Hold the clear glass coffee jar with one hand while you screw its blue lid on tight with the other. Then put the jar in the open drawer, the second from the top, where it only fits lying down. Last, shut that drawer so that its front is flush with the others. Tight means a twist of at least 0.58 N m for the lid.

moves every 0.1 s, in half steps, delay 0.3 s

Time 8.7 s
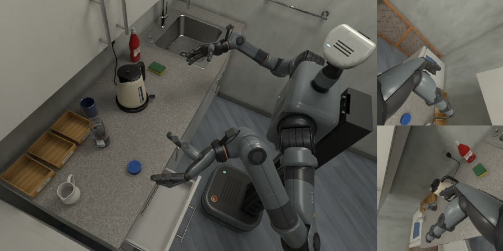C555 R532677472448507415424542550096t517487622i529606624m506607625r482607621e654706504 L500640325406510533527460588096t517513622i529394623m506393625r482393621e602676280

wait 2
L499500506504504501500
L495500513508508502500
L492500523512512503500
L490500531517516506500
L490496541525522508500e498520508
L490492549531528510500e498522508
L491486553538532512500e495528511
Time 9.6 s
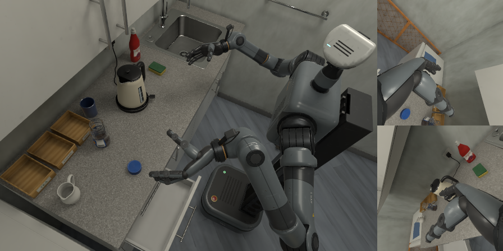C555 R532677472448507415424542550096t517487622i529606624m506607625r482607621e654706504 L499640328408507538532456584096t517513622i529394623m506393625r482393621e602677281

L492478556546534515500e494534515
L498466559551536517500e491538518
L503454554559536519500e488540522
L507442547567538521500e488542524
L510434533575538523500e485546527
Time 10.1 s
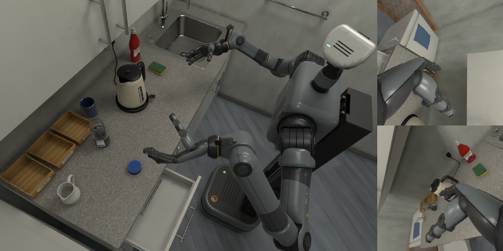C555 R532677472448507415424542550096t517487622i529606624m506607625r482607621e654706504 L497637340419487557552440560096t517513622i529394623m506393625r482393621e600684283

L513426514583536523500e484548531
L513420491589534522500e479548536
L509424465596532522500e478548540
L502436441602528519500e475548543
L493454418607524516500e471546549
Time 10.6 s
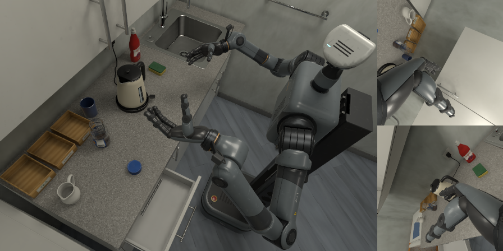C555 R532677472448507415424542550096t517487622i529606624m506607625r482607621e654706504 L500618352450432553576436489096t517513622i529394623m506393625r482393621e596695290

L481478401611520511500e471544552
L465510390612518505500e468542556
L448548392614514499500e466540562
L439580407613510493500e466534562
L429612427609508484500e466528562
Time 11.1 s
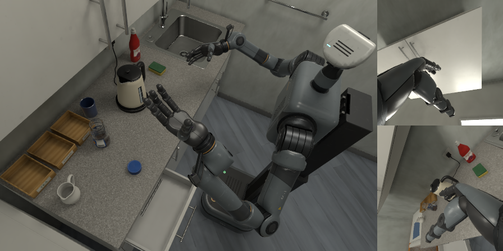C555 R532677472448507415424542550096t517487622i529606624m506607625r482607621e654706504 L500602332469407481571490431096t517513622i529394623m506393625r482393621e589706301

L423640452605506476500e466526562
L425656486598506471500e466522562
L431666520591504465500e468516562
L442670552584504459500e471512561
L451676583581508454500e473510561
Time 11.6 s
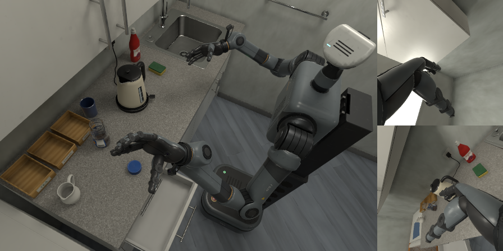C555 R532677472448507415424542550096t517487622i529606624m506607625r482607621e654706504 L482627307457469415568551447096t517513622i529394623m506393625r482393621e580715318

L454690610588510454500e475508558
L461694624589508456500e481506551
L474678621584504461500e490504541
L489652611574498467500e494504532
L502628599561492470500e496502526
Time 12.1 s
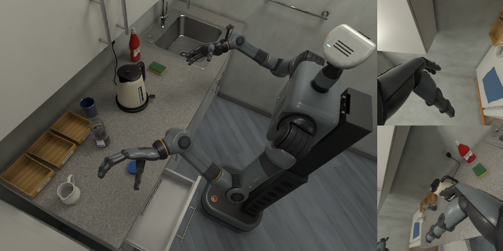C555 R532677472448507415424542550096t517487622i529606624m506607625r482607621e654706504 L466678323457555429586549485096t517513622i529394623m506393625r482393621e573718333

L511608589551490469500e496502524
L516588578542490473500e499502520
L519570566534492478500e500502516
L516552551525492482500e499502512
L514536534518494486500e498500508
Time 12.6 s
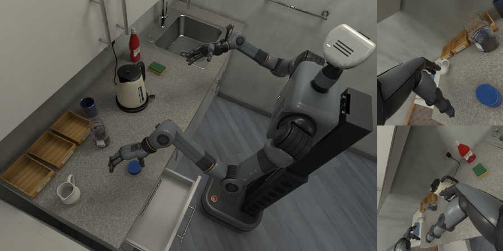C555 R532677472448507415424542550096t517487622i529606624m506607625r482607621e654706504 L464719354483596479597520512096t517513622i529394623m506393625r482393621e571719342

L509522521511496490500e501500504
hold
L501500502
hold
L500500500
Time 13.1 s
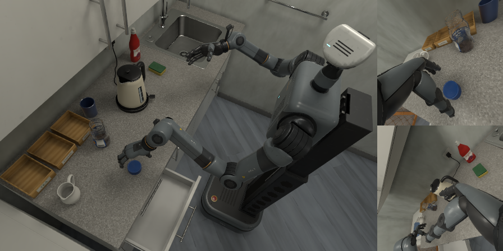C555 R532677472448507415424542550096t517487622i529606624m506607625r482607621e654706504 L468733367500600499598500520096t517513622i529394623m506393625r482393621e571720345

Lt500499500i500501500m500501500r500501500
L498506500t500497501i500502501
L496514499t500499500i500499500r500501500
L490530498t500496501i500504501m500505500r500505500
L486546497t500495501m500501500r500501500
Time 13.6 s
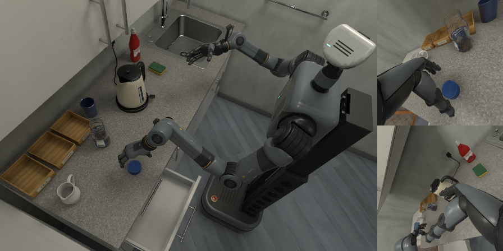C555 R532677472448507415424542550096t517487622i529606624m506607625r482607621e654706504 L468733368500600500598500520096t517512622i529395624m506393625r482394621e571720345

L486556497t500494501i500505501m500505500r500505500
L488558499t500495500i500502499m500505500r500505500
L492548500t500497500r500505500
L496536499m500505500r500504500
L500524500t500498500i500497499m500501500
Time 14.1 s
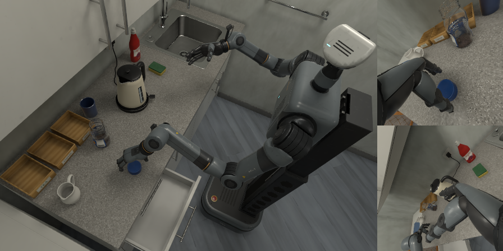C555 R532677472448507415424542550096t517487622i529606624m506607625r482607621e654706504 L465744367501600499598499520088t517506624i528403626m506397625r482398621e572720345

L502514500t499500500i500501500m500502500
L500506500i500501500
hold
hold
Lt500498500i500501500m500501500r500501500
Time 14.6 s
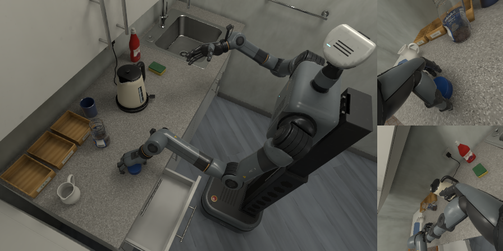C555 R532677472448507415424542550096t517487622i529606624m506607625r482607621e654706504 L464752367500600500598500520084t517503623i528403625m506403624r483403621e573720346

Lt500494500i500505500m500505500r500505500
hold
Lt500494500i500505500m500505500r500505500
Lt500494500i500505500m500505500r500505500
Lt500494500i500505500m500505500r500505500
Lt500494500i500505500m500505500r500505500
Lt500495500i500505500m500505500r500505500
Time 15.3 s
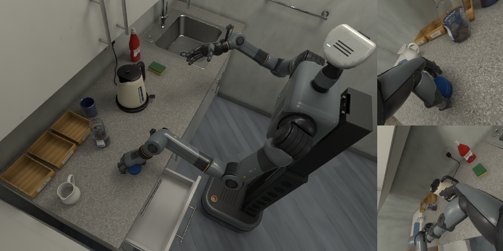C555 R532677472448507415424542550096t517487622i529606624m506607625r482607621e654706504 L464752367500600500598500520073t517498623i528408625m506408624r483408621e573720346

Lt500495500i500505500m500505500r500505500
Lt500501500i500505500m500499500r500505500
Lt500501500i500505500m500499500r500505500
Li500505500r500505500
Li500501500r500505500
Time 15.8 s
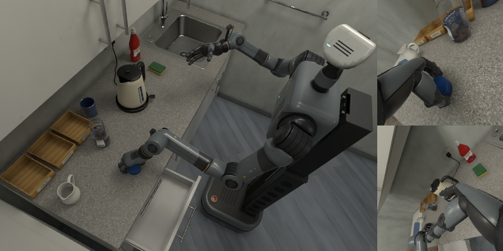C555 R532677472448507415424542550096t517487622i529606624m506607625r482607621e654706504 L464752367500600500598500520060t517491623i527415625m506414625r484415621e573720346

Lt501487500i500505500m500503500r500502500
Lt502470496i499513498m500508499
Lt503457490i498522496m500512498r500505499
Lt503458489i498523495m500512498r501507499
Lt504458488i498525494m500515497
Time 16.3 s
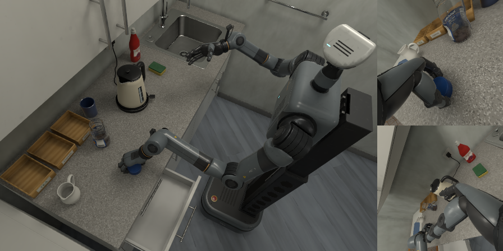C555 R532677472448507415424542550096t517487622i529606624m506607625r482607621e654706504 L464752367500600500598500520059t517492623i527420625m506413625r485422621e573720346

Li498525494
hold
hold
L500486500
L498468501
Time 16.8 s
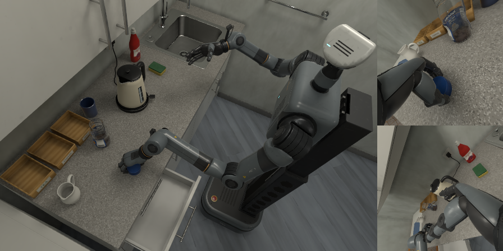C555 R532677472448507415424542550096t517487622i529606624m506607625r482607621e654706504 L464752367500600500598500520054t516488624i527421625m506414624r485421621e573720346

L492442506501504504500
L485424513501508506500
L476412523500512510500
L468410529499516512500
L463410532501518515500
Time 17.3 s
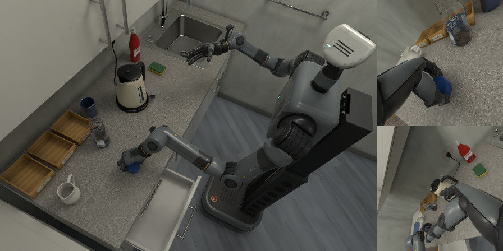C555 R532677472448507415424542550096t517487622i529606624m506607625r482607621e654706504 L463745368499600500598501519054t516488624i526421625m506414624r484421621e571720346

L463410532500518516500
L463412532500518516500
L463418532501518515500
L458432537501516515500
L450448545501514513500
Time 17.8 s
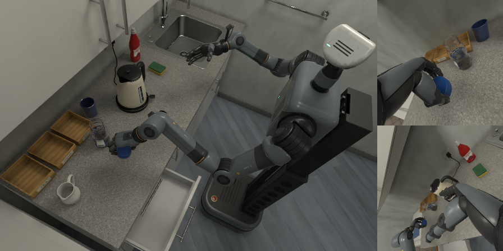C555 R532677472448507415424542550096t517487622i529606624m506607625r482607621e654706504 L455721375487599500599513505054t516488624i526421625m506414624r485421621e562714347

L437470554500512510500
L429488561500510508500
L429500561500508508500
L434504558500506508500
L450504543501504506500
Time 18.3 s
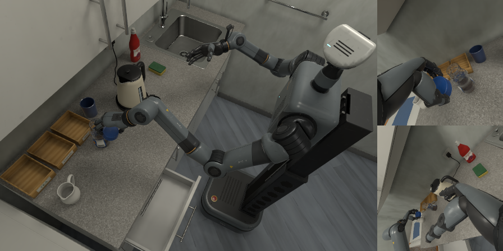C555 R532677472448507415424542550096t517487622i529606624m506607625r482607621e654706504 L442705387476597503597525491054t516488624i526421625m506414624r485421621e551705352

L469502527
L487502511
hold
hold
hold
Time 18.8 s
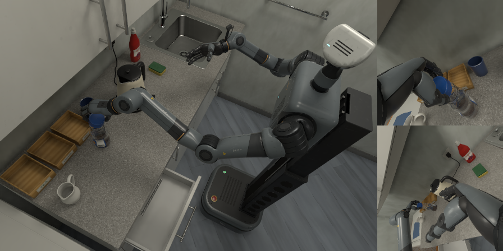C555 R532677472448507415424542550096t517487622i529606624m506607625r482607621e654706504 L426705400472596504595529486054t516488624i526421625m506414624r485421621e542694362

L502512500
L504524501
L502526500
L500520500
L496510499
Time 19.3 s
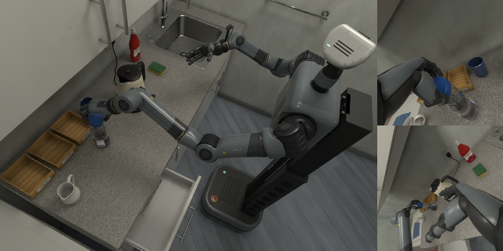C555 R532677472448507415424542550096t517487622i529606624m506607625r482607621e654706504 L426706400471596504595529486054t516488624i526421625m506414624r485421621e542694362

L492504500
L489500501
L491500502
L489502501499500489500
L489504501497500479500
